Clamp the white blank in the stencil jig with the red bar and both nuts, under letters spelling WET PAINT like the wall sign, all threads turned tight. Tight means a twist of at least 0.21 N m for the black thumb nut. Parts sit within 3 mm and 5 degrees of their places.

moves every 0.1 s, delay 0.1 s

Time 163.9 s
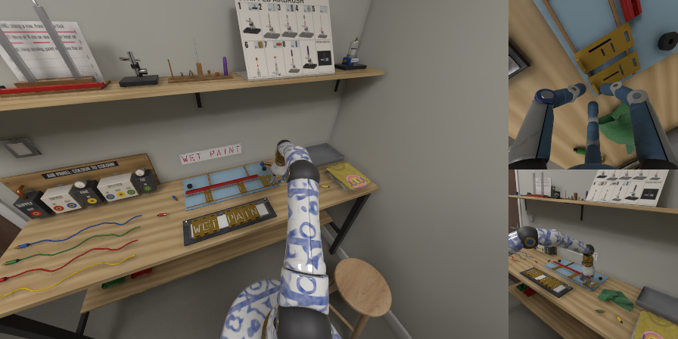C539 R529667431492598520563489577027t500479647i518511647m481510647e533584340

R501510503
R500511501t500503500i497498500m503499500
R500509500t500505500i496497500m504498500
R500505500t500505500i495497500m504498500
R500502500t500505500i495497500m504498500
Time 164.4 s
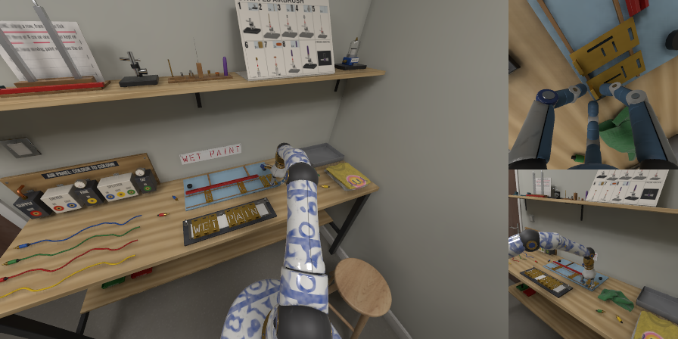C539 R530672432492598520563489577024t500480647i517510647m482510647e534587342

Rt500505500i495497500m504498500
Rt500505500i495497500m504498500
Rt500505500i495497500m505497500
R500500500t500501500i498499499m501499500
Rt500503498i494496496m505498497
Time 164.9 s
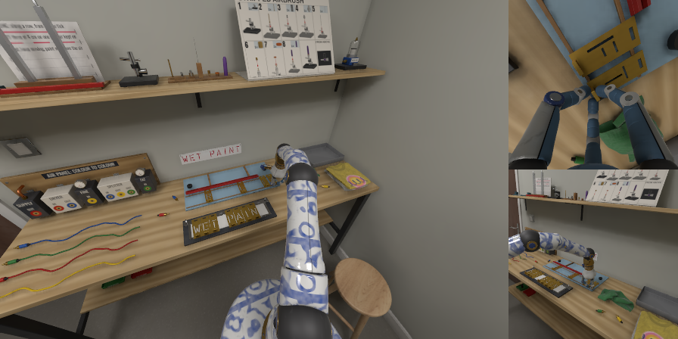C539 R530673432492598520563489577011t500487647i511506648m487507647e534588342

Rt500506496i490493493m508496495
Rt500509495i487492492m510495494
Rt500508496m509497496
Ri488491492m507500497
R500497500i489491493m506502498
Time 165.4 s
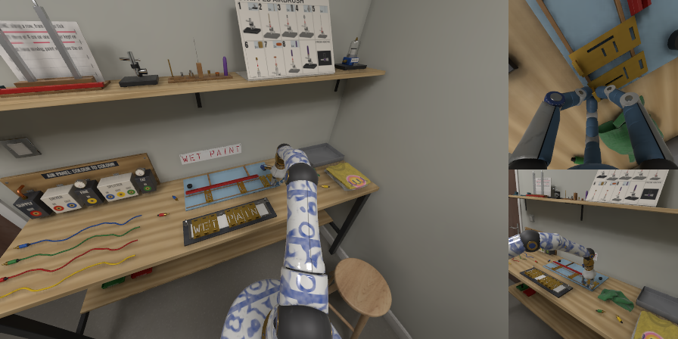C539 R530673432492598520563489577005t500490646i510507647m491502644e534588342

R500487499i490490493
R499477495501500500500m506503498
R495474483506500500500
R492475471512500501500
R489481459515500501500i490489492m506504498
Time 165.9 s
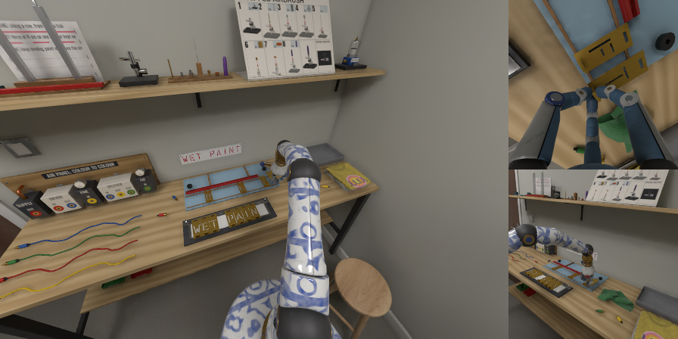C539 R528665429493597524563486577005t500490645i510507647m492503644e533578337

R486491450515501501500
R484498446512501501500
R484501446508500501500
R483502447501500500500i489488492m504504499
R483502448494499500500
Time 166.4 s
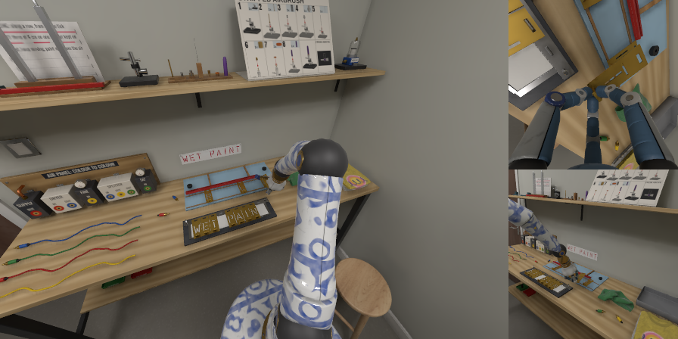C539 R521660404492588548564468570005t500490645i511506647m493504644e531551314

R484505452488499500500
R485510456483500499500
R488515466481500498500
R492519478481499498500
R496516489486499499500e502510518
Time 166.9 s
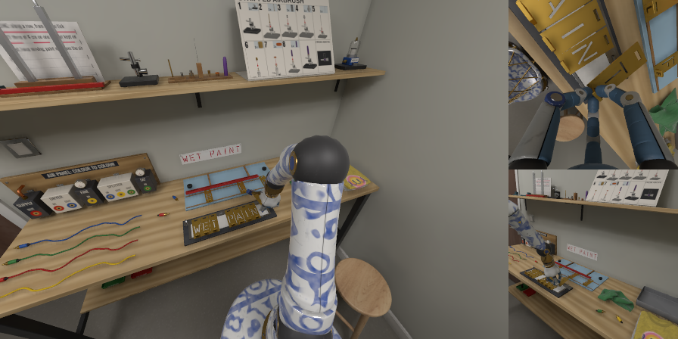C539 R513663381492595531563480575005t500490645i511506647m493504644e525546305

R498508496t501506497i487489492m503503500
hold
R500501499
hold
hold
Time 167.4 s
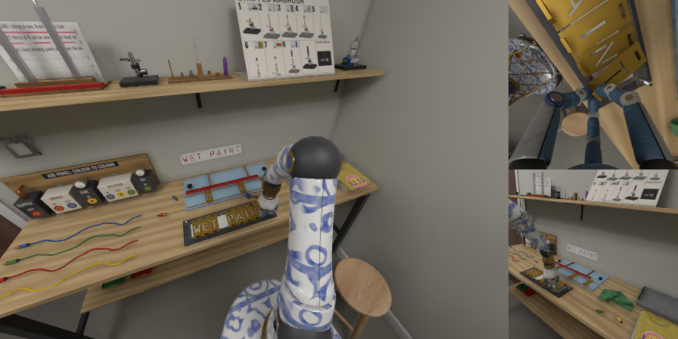C539 R511669376494598516562491578005t500490645i512506647m493505644e525548310

hold
R499499500501505501500
R498500499502510501500
R498500499502511501500
R499500499502511501500
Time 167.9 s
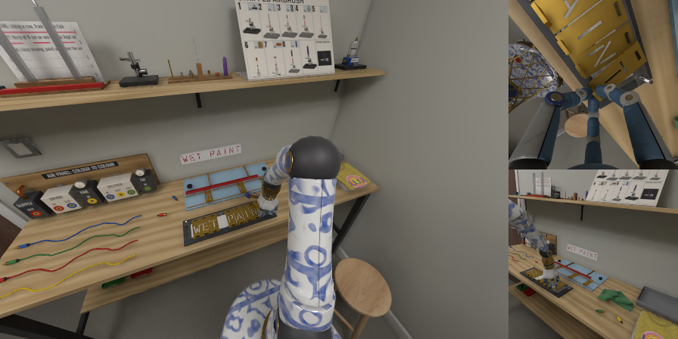C539 R511669376494598517566491575005t500490645i511506647m493505645e524548309

R500500499502507500500
hold
R500499500
R500499500
Rt501506497i486489491m502502500
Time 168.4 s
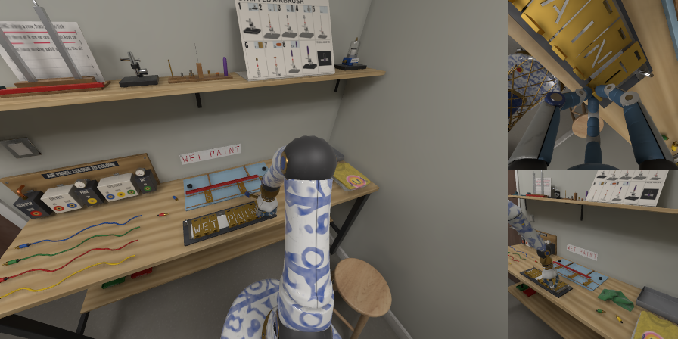C539 R510669375495598521575490565005t500490645i511506647m493505645e522547308

hold
hold
R501502501499499500500
R501504501499499499500
R501505501500499499500
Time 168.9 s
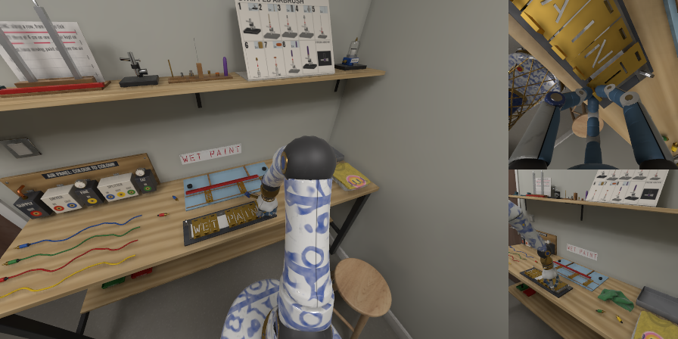C539 R511670376495598520574490566005t500490645i511506647m492504645e522548309

R500505500
R500505499
R500505500
R500504500
R500503500t501504498i490492494
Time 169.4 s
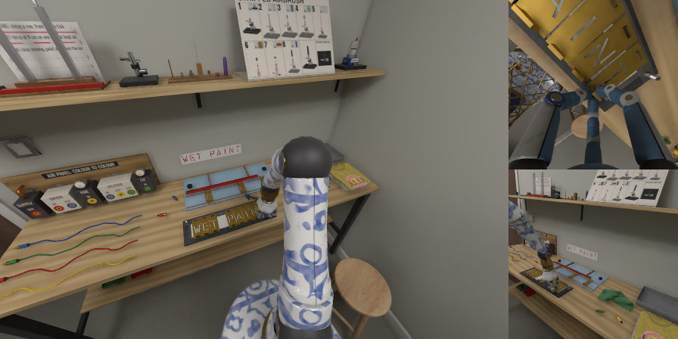C539 R511672376496598520574489567005t500490645i511506647m492504645e522549311

R500502500t500502499i496497498m501501500
Rt500499500i501500500m499500500
Rt500499500i501501500m499501500
Rt500498500i501501500m498501500
Rt500497500i502501500m497502500
Rt500494500i505503499m494504500
Rt500492500i506504499m493504501
